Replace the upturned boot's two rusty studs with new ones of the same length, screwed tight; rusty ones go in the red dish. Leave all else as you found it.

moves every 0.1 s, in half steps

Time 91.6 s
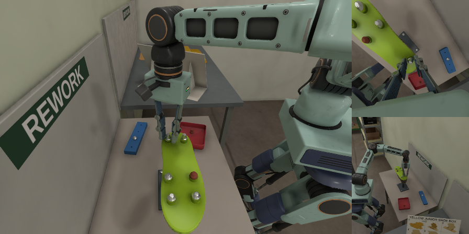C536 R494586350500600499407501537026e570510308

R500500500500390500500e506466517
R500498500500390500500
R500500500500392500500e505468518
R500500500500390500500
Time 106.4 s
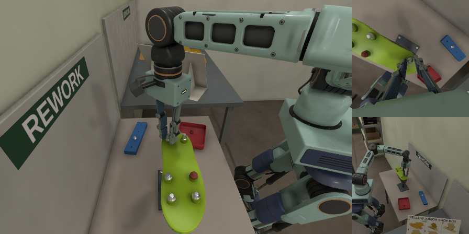C536 R494587350500600499417501555025e570514306

R500500500500392500500
R499500501500390500500e505470515
R500500500500390500500
R500500500500390500500e506468517
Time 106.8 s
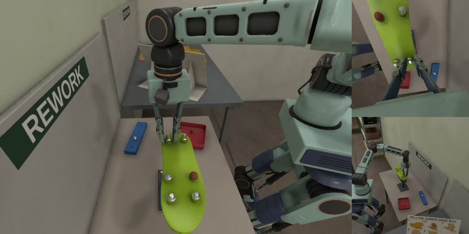C536 R494587350501600499403500475025e571507310

R500498500500392500500
R500500500500390500500e507464522
R500500500500390500500
R500500500500392500500e504466525
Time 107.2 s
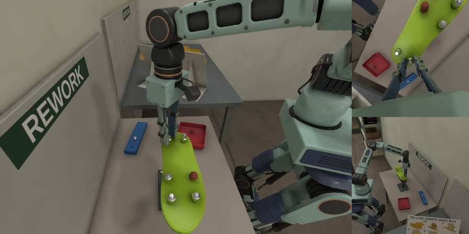C536 R494587350501600499454500411025e572499315

R500498500500392500500
R500500500500390500500e504466528
R500500500500390500500
R500500500500390500500e503470532
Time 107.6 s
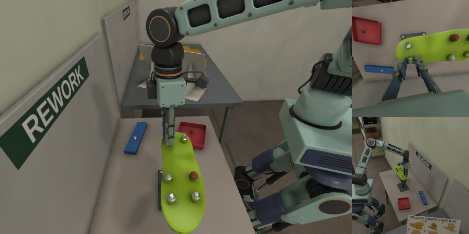C536 R494587350501600499534499406025e572491322

R500498500500390500500
R500500500500390500500e501470534
R500500500500392500500
R500500500500390500500e501474534
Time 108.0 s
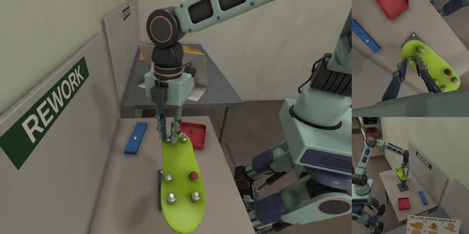C536 R494587350501600500593499463025e573485330

R500498500500390500500
R500500500500392500500e500478535
R500500500499392501500
R500500500500402500500e500484530
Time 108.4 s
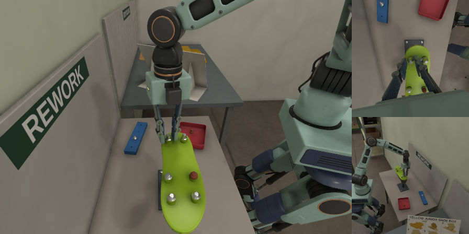C536 R495587350501600499590500543025e572480338

R500498500500440500500
R500500500
hold
R500500500500500500484
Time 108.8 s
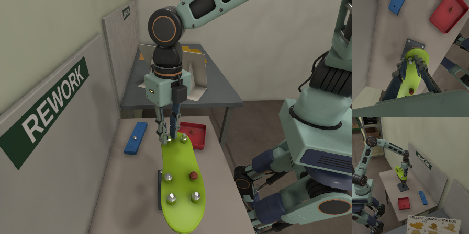C536 R495587350501600499575500566025e572479340

hold
hold
hold
hold
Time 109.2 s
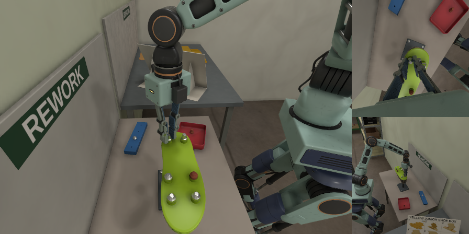C536 R495587350501600500575500566018e572479340

hold
R500500500500512500500
R500500500500552500500e502510480
R500500500500590500500
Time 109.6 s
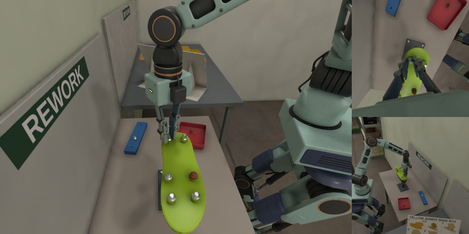C536 R495587350501600499585499552017e572480338

R500500500500608500500e501520463
R500500500500602500500
R500500500500576500500
R501500499500470500500e500496508
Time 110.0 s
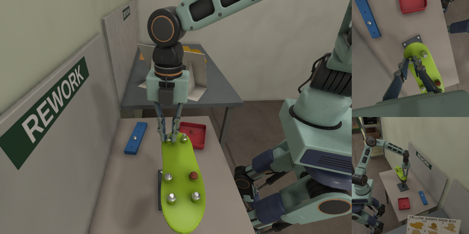C536 R495587350501600499599499486018e573483332

R500500500
hold
hold
hold
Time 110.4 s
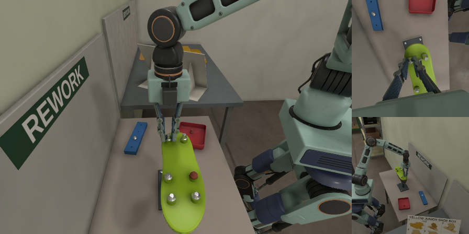C536 R495587350501600499599499510017e573482334

R500500500500540500500
R500500500500580500500e500516473
R500500500500582500500
R500500500500566500500
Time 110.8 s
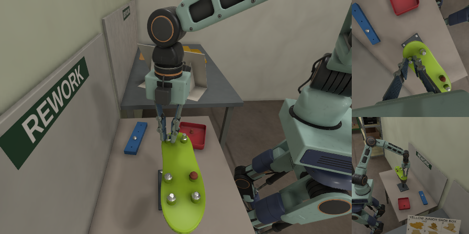C536 R495587350501600499597499474018e573484330

R501500501500542500500
hold
hold
R500500500500504500512
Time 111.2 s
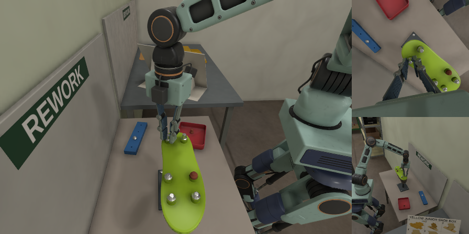C536 R495587350500600499588499453017e573485329

Re498506493
hold
hold
R500498500500502500500
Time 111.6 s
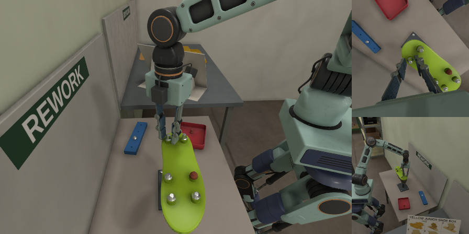C536 R495587350501600499587499451030e573486328

R500492500500506500500
R500482500500510500500
R501468499500518500500
R504458493500526500500
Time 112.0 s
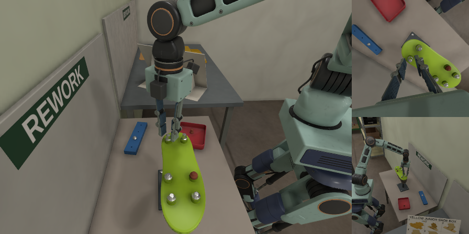C536 R495583350500600499583499444030e574485328

R512460478500532500500
R520468461499534499500e530500476
R530480441500536497500e538506467
R537492425501536499500e547506464
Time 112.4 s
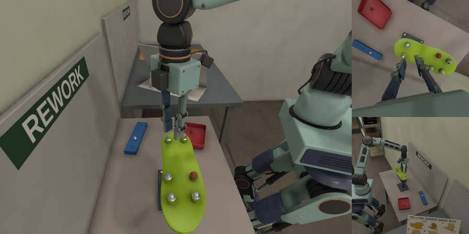C536 R499576342501600499566499425030e581484324

R541498421500536500500e552506464
R541502421500534500500e548510466
R537512428499536499500e541516464
R530520441499536499500
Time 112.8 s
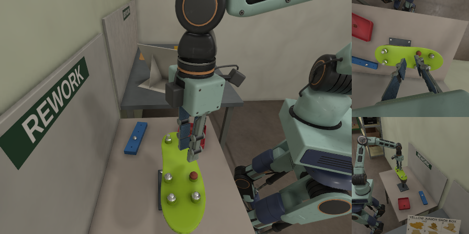C536 R508577325501600499543499410030e592487316

R520528461500532500500
R511534480500526500500
R504532493499520499500
R499526499499516499500
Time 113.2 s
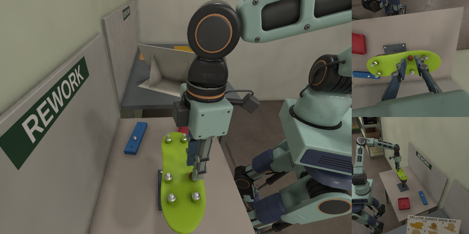C536 R511583319501600499523499403030e595491311

R500522500500514500500
R500518500500510500500
R500510500
R499502501500502500500
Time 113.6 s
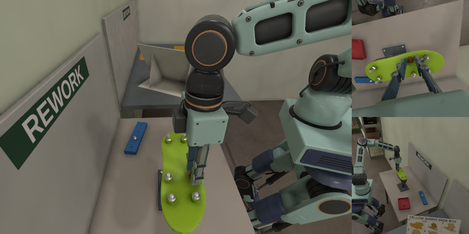C536 R511587319501600499516499401030e594492310

hold
hold
R501500499500544500500e505520483
R501502499500592500500
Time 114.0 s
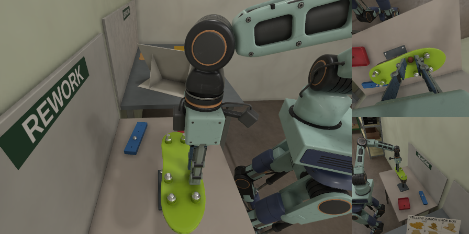C536 R511587319501600499491499400030e594494308

R501502499500606500500e504540469
R499500501500606500500
R500500500500608500500e500540473
R500500500500608500500
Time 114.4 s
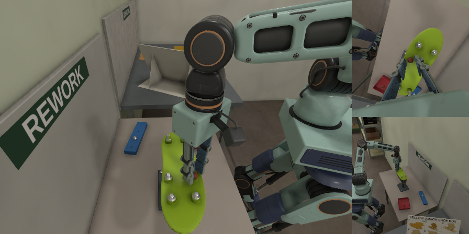C536 R511587319501600499422500438030e595503302

R500500500500610500500e499540477
R500500500500610500500
R500502500500608500500e498538482
R500502500500610500500
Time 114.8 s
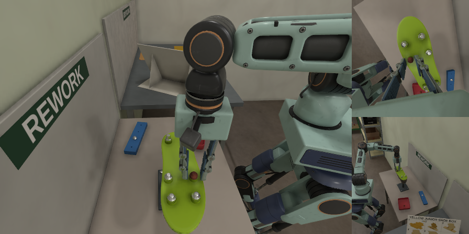C536 R511587319500600499401500516030e595511297

R500500500500608500500e495534485
R500500500500608500500
R500502500500608500500e495534487
R500500500500602500500
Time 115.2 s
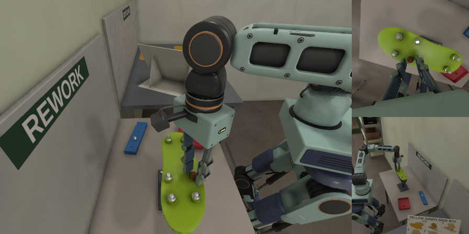C536 R511587319501600500445501583030e594518294

R500500500500562500500
R500500500500520500500
hold
R500500500500500500470
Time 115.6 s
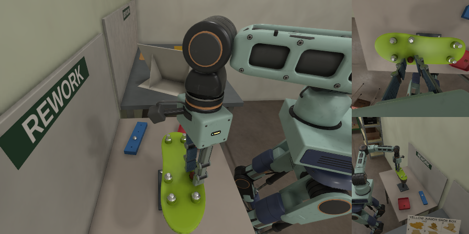C536 R511587319501600500461501592030e594520294

hold
hold
hold
hold
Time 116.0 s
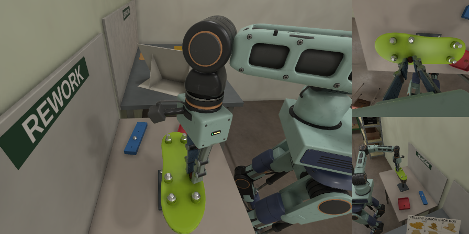C536 R511587319501600499461501592018e594520294

hold
R500500500500492500500
R500500500500454500500e500492503
R500500500500412500500
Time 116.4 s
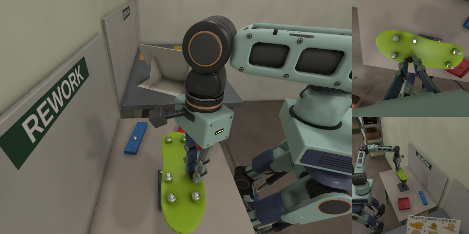C536 R511587319501600499440501580017e594519294

R500500500500394500500e503470511
R500500500500390500500
R500500500500390500500e503468514
R500500500499390499500
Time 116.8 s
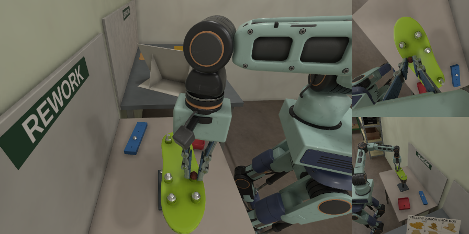C536 R511587319501600500400501509017e595512297

R500500500500392500500e501466517
R500500500500392500500
R500500500500390500500e499464521
R500500500499392499500
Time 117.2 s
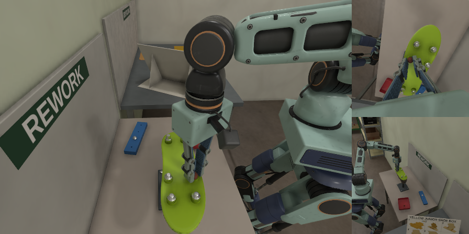C536 R511587319501600499427500432017e595504301

R500500500500392500500e498464523
R500500500500390500500
R500500500500390500500e495464528
R500500500499390499500
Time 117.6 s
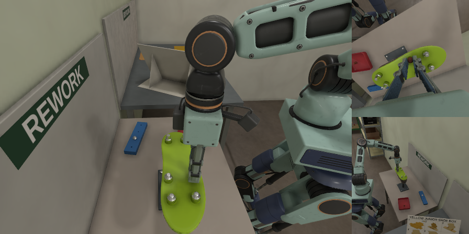C536 R511587319501600499500499400017e594496307

R500500500500390500500e493464531
R500500500500390500500
R500500500500392500500e493466534
R501500501500390500500
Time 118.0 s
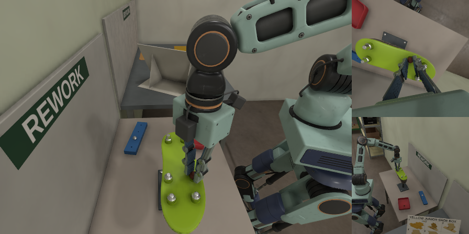C536 R511587319501600500575499434017e593488314

R501500501500392500500e490470537
R501500501500392500500
R500500500500390500500e487474534
R500500500500390500500
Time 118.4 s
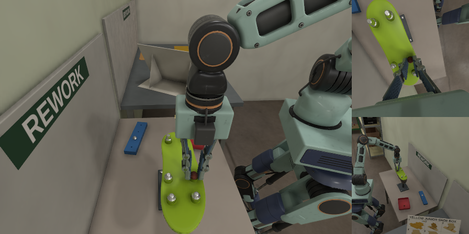C536 R511587319501600500599499512017e590481322

R500500500500390500500e486478536
R500498500500392500500
R500498500500390500500e489482536
R500496500500390500500
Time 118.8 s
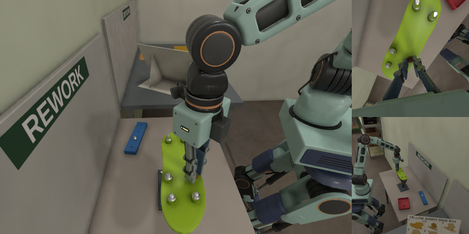C536 R511587319501600500558499581017e587477331

R500494500500392500500e490486532
R500494500499398499500e485484540
R500492500500438500500
R500492500499478501500
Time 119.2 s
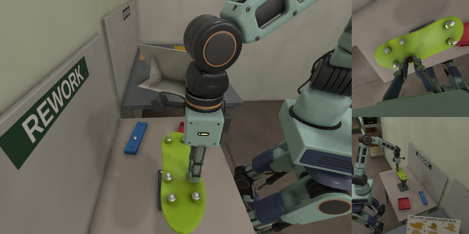C536 R511587319501600500504500600017e585474337

hold
hold
R501500501500500500500
hold
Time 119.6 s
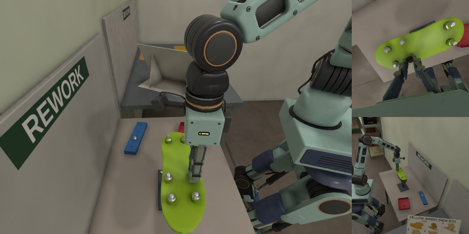C536 R511587319501600500502500600017e584474338

hold
hold
R500500500500500500510
R500500500500500500508
hold
